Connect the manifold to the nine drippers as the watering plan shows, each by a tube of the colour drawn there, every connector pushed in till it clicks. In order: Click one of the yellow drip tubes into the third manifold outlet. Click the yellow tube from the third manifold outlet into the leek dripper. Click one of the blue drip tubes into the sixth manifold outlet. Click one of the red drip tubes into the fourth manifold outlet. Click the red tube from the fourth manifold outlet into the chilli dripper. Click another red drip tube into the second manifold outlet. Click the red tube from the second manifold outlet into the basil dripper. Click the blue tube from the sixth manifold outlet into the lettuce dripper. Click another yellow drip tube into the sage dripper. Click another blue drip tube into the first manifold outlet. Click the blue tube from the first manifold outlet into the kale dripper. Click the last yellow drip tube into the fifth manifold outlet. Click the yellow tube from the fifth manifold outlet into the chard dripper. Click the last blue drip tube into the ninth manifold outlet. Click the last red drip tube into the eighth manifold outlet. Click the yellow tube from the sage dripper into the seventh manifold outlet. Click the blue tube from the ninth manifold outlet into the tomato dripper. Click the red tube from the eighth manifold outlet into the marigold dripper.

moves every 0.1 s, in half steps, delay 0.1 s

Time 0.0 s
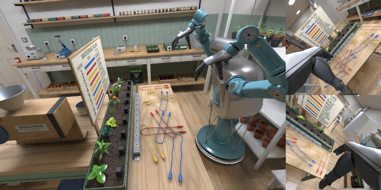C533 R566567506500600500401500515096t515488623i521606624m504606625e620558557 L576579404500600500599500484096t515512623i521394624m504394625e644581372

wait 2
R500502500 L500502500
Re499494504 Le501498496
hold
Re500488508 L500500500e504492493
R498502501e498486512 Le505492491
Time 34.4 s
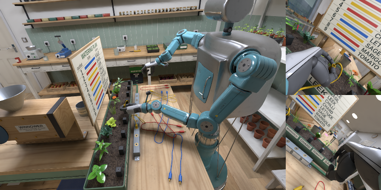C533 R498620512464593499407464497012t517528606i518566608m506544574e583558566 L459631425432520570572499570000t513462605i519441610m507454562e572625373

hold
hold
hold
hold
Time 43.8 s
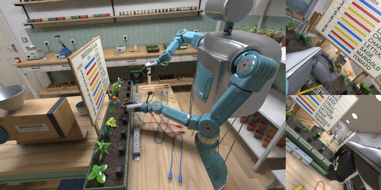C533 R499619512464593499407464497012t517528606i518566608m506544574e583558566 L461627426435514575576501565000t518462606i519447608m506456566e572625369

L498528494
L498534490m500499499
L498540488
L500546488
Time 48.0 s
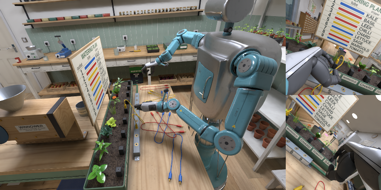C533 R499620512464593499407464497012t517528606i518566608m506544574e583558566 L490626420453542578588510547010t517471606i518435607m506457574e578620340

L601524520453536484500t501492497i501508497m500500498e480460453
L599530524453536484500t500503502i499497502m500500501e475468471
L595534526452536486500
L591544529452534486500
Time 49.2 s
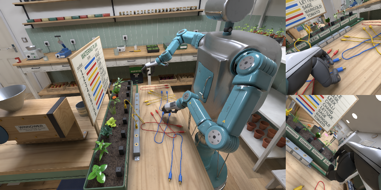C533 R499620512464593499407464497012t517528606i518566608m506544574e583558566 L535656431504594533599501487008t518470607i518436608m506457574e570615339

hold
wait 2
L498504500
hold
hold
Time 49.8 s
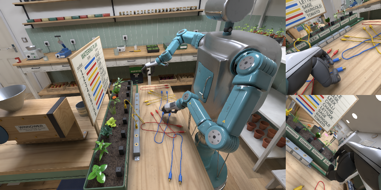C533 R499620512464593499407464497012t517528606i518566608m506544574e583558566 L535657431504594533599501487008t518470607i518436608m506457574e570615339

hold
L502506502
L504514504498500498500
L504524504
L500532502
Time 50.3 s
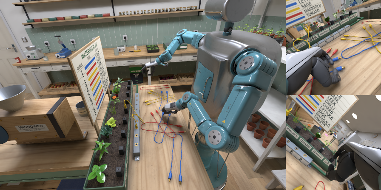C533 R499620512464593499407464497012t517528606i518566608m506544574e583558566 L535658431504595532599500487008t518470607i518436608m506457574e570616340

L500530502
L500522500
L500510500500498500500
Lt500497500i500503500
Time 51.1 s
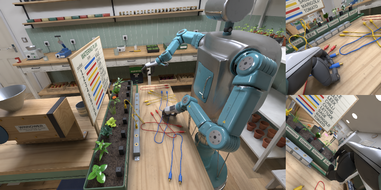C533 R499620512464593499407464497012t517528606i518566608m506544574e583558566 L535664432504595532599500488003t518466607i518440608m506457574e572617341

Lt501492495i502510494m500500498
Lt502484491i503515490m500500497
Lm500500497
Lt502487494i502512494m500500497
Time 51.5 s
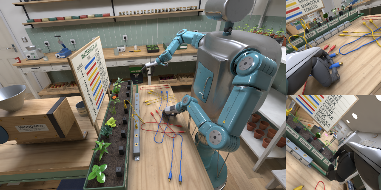C533 R499620512464593499407464497012t517528606i518566608m506544574e583558566 L536664432504595532599500488001t518465605i519442607m506457572e572617341

L500496500t501491496i501509497m500500497
L500480500502502500500t501490495i501510496m500500497e488492494
L498462500504504504500i501511494m500500497e484486487
L492444500509514518500m500500497
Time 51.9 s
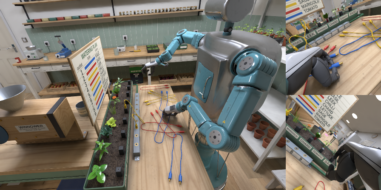C533 R499620512464593499407464497012t517528606i518566608m506544574e583558566 L536662432504594533599500487001t518465606i518442608m506457568e570616340

L486430499517522533500m500500497
L476424501522528545500
L466426503522528553500t501488494i502512493m500499498
L458434506516526559500t502485492i503514491
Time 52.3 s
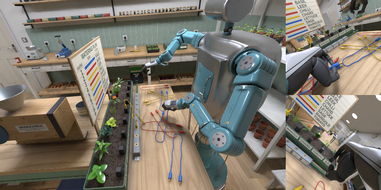C533 R499619512464593499407464497012t517528606i518566608m506544574e583558566 L532649432490590543594523475001t518465606i518442608m506456565e571612332

L452442510512524564500t502483490i504516490e509492482
L446452510504522566500t502481488i504518488m500499499e506500496
L444462512498520566500t503479486i505520486e508510508
L439470514489518568500t503477484i505522484e505518520
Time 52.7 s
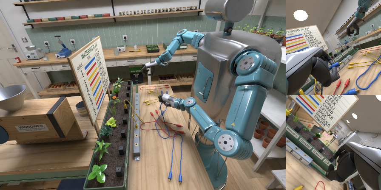C533 R499620512464593499407464497012t517528606i518566608m506544574e583558566 L521635434461574554568563463001t518465605i518442607m506455563e573610328

L437476516483516567500t503477485e501522528
L437484516478516563500e495520532
L437492514472514559500e475506529
L436498512466514559500e441476518
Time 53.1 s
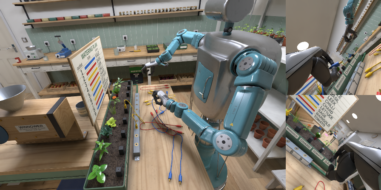C533 R499620512464593499407464497012t517528606i518566608m506544574e583558566 L505629438434553553521581445001t519464605i519443607m506455563e571614335

L435500514462518559500t502480487i504519487e414450511
L433506513458520554500t501484490i503516490m500500498e405434512
L434514511454520550500t501488493i503513492
L436524512452522546500t501485492i503515491m500500499
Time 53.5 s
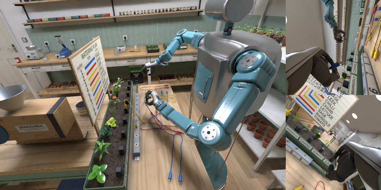C533 R499620512464593499407464497012t517528606i518566608m506544574e583558566 L492629440422539550486566427001t519464605i519442607m506455562e557605337

L440534512450524544500t502482489i504517489m500500501
L448542508453524538500t502478487i505520487
L460548506457522530500t502476485i505522485
L474546503467516519500t503476484i506523484
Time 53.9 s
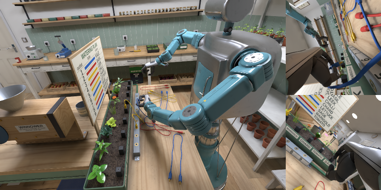C533 R499620512464593499407464497012t517528606i518566608m506544574e583558566 L479636443420530551456528415001t519464605i518443607m506455562e541590346

L488540502482508509500t503476484
L496526500492504504500i505523484
Lt502480488i504520487m500500499
Lt501484491i503516490m500499498
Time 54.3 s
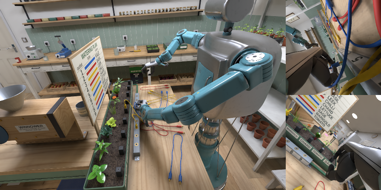C533 R499620512464593499407464497012t517528606i518566608m506544574e583558566 L476644443421530553447509416000t519464605i518443607m506455562e536587353

Lt501488494i503513493
Lm500500501
L502502502500498502500i503512493
L502504504498500506500
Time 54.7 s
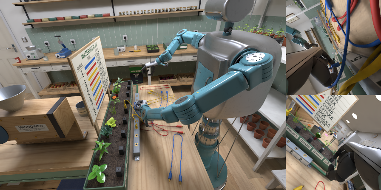C533 R499620512464593499407464497012t517528606i518566608m506544574e583558566 L476644443421531553447509416001t518465606i518443608m506454561e536587353

L500508504498500506500
L500508502
L500510500
L500510500
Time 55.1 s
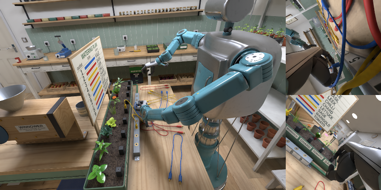C533 R499620512464593499407464497012t517528606i518566608m506544574e583558566 L476645444420529553447507415001t518465606i521442608m506454562e537589354

L500512498
L502518496498500498500t502485492i500515491
L502524496t503483490i501517489
L502528494t504481488i502519487
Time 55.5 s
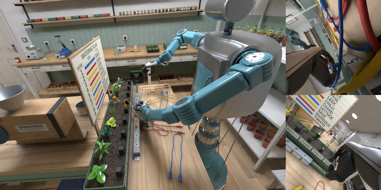C533 R499619512464593499407464497012t517528606i518566608m506544574e583558566 L476646444420528553447507416001t516464606i521442608m506454562e537589355

L502530490t505479486i503521485
L500532490496500496500t507477485i505523484
L500532490t508476484i505524482
L501532486t510477485
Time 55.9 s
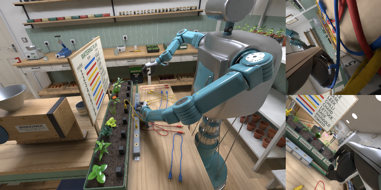C533 R499619512464593499407464497012t517528606i518566608m506544574e583558566 L476648445420529553447508416000t511463604i519442608m506454562e537590356

L501532486496498498500i505524483
L497528484
L493518486498498500500
L490508488498498502500
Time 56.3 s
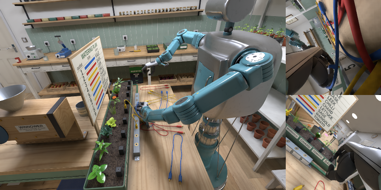C533 R499619512464593499407464497012t517528606i518566608m506544574e583558566 L477649445421530553447508416000t508461604i519443607m506454562e537590356

L490504492500498502500
L490502494500500502500
L494502494500500502500
hold
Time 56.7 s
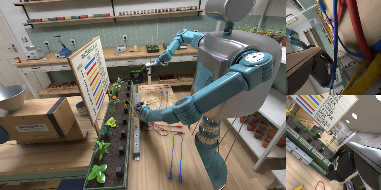C533 R499620512464593499407464497012t517528606i518566608m506544574e583558566 L476648445420529553447507416000t510462604i519442608m506454562e537590356

hold
L500484496
L504462498502498498500
L506448498518490491500t509478485i505523483
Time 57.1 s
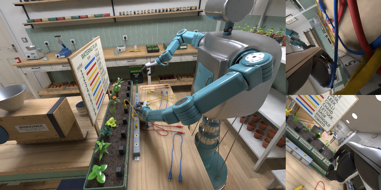C533 R499620512464593499407464497012t517528606i518566608m506544574e583558566 L476647444420529552447507415000t511462605i519443608m506454562e537589355

L510450492533480483500t509481489i504520487m500500499e534534457
L515454487545474476500t508485492i503517490e552558456
L517456481551470472500t508488494i503514492e561566462
L519464475553468468500t507485492i503517490
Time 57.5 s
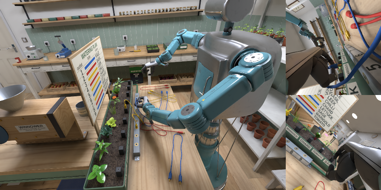C533 R499619512464593499407464497012t517528606i518566608m506544574e583558566 L478636443417528548460531413000t512463605i519443608m506454561e543594346

L521470473551470464500t506482489i504519487m500500501
L523478469551472462500t506479487i505521485
L525482467550472460500t506477485i505523483
L525488467548472458500t507475484i506525481
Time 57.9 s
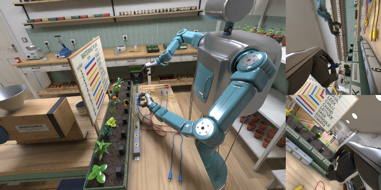C533 R499619512464593499407464497012t517528606i518566608m506544574e583558566 L482629436415534541492568427000t514464605i519443608m506454562e558608341

L525492467546474456500
L525498467544474452500t507475483i506524481
L525502465542474450500t506478486i505522484e542516488
L523508465538474447500t506482490i504518488m500500499e521498479
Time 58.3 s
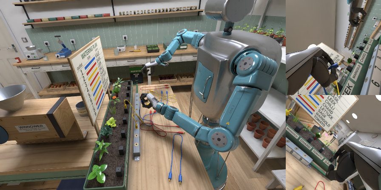C533 R499620512464593499407464497012t517528606i518566608m506544574e583558566 L488628429422549538531584456000t514464605i518443608m506454562e574618340

L523514465534474445500t505485493i503515491m500500498e509492476
L523518467532474441500t505488494i502513492m500500499e505490480
L523524467528474441500m500500501e501490482
L521528469522472441500t505486493i501514491
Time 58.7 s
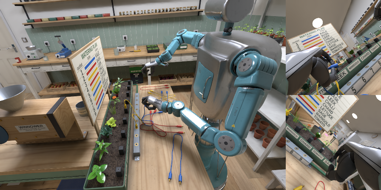C533 R499619512464593499407464497012t517528606i518566608m506544574e583558566 L494632420441570540573568490001t514464606i522443609m506454561e577616334

L521534471518470439500t505487494i498513492
L519538477512468438500t505485492i499515490
L519544481508464440500t505482490i501517488e479506527
L517554487502460444500t506480488i502520486
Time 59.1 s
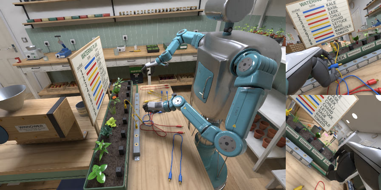C533 R499619512464593499407464497012t517528606i518566608m506544574e583558566 L499639415463584540593535513001t514464606i521443609m506454562e575616335

L512560492496458446500t507477486i504521484
L508562502492460454500t507475484i505523482
L504558510489464464500t507475483i505524481
L501550514491478478500
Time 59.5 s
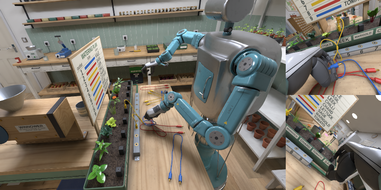C533 R499620512464593499407464497012t517528606i518566608m506544574e583558566 L503654413490595530590496544000t514464605i518443608m506454562e570621351

L499542516496490490500e491504532
L497528522t507478486i505521485
L493516528t506481489i504518488m500500499
L493510532t505485492i503515491m500500498
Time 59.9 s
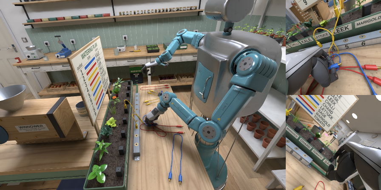C533 R499619511464593499407464497012t517528606i518566608m506544574e583558566 L503661417495596527586490551000t515464605i518443608m506454562e568622357

L495510530498500500500t504488494i503513492m500500499
L495508530m500500501
L493508528i503513492
L495506518t504492497i502508495m500501504
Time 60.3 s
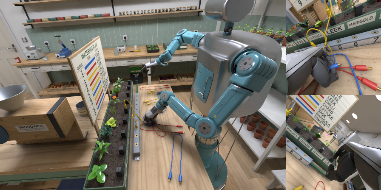C533 R499619512464593499407464497012t517528606i518566608m506544574e583558566 L502663423495596526586491551001t515465606i518443608m506454561e567622362

Lt503501501i500498498m500502507
L500504502t502506502i499492500m500502511
Lt501507502i498491500
Lt501507501i499492501
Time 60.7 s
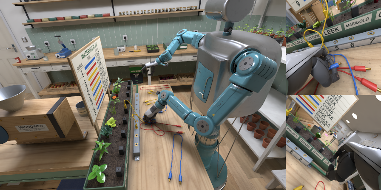C533 R499620512464593499407464497012t517528606i518566608m506544574e583558566 L501663425495596527586491551004t517467607i518440607m506457569e566622364

Lt500502499i499493501m500500503
Lm500499502
L500500498
L500492498i499497502
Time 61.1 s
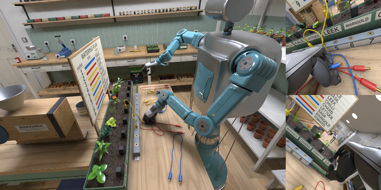C533 R499620512464593499407464497012t517528606i518566608m506544574e583558566 L501663425495596527586491551012t517473607i517434607m506457574e566622364

L500480498m500500501
L500462500i500500501
L500454500i500503500
L500468500i500503499m500500499e488492496
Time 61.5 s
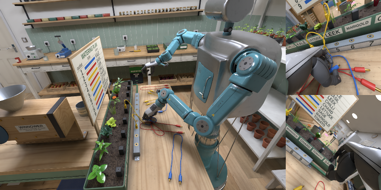C533 R499620512464593499407464497012t517528606i518566608m506544574e583558566 L501658425495596527586491551013t517472607i517431609m506456575e565621364

hold
Li500501499
hold
hold
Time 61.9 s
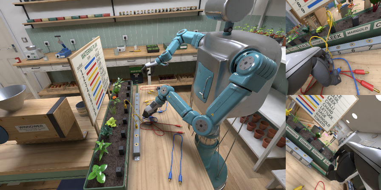C533 R499620512464593499407464497012t517528606i518566608m506544574e583558566 L501655425495596527586491551012t517472607i517433608m506456574e564620364

hold
L500480498
L498456494500500498500
L497430480498506488500
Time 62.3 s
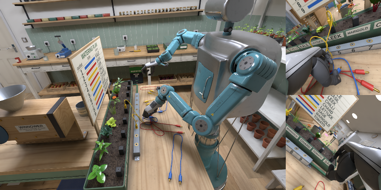C533 R499620512464593499407464497012t517528606i518566608m506544574e583558566 L501652425495596527586490551012t517472607i517434608m506456574e563620364

L495414462497514476500e447458472
L496410436495524470500e438442446
L497416412495530468500e453442432
L498428394497534476500e483458425
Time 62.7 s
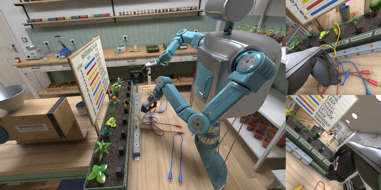C533 R499620512464593499407464497012t517528606i518566608m506544574e583558566 L501635414514596524589477540012t517472607i517434608m506456574e553610354

L500440384500538488500e509470414
L505456378500540506500
L507466378501538522500
L509476380501536538500
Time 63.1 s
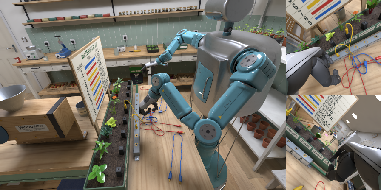C533 R499620512464593499407464497012t517528606i518566608m506544574e583558566 L502624392524595518594472518012t517472607i517434608m506456574e556605339

L510482386498534548500
L512488396496528552500
L512494404496524552500
L511498414494520550500
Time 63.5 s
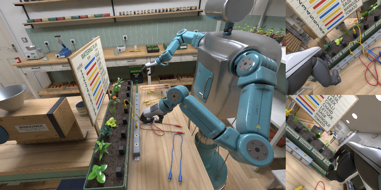C533 R499619512464593499407464497012t517528606i518566608m506544574e583558566 L503620368496599514600504494012t517472607i517434608m506456574e580599314

L509500424494516546500
L508504436494514540500
L506508448497510532500
L505508462497506522500
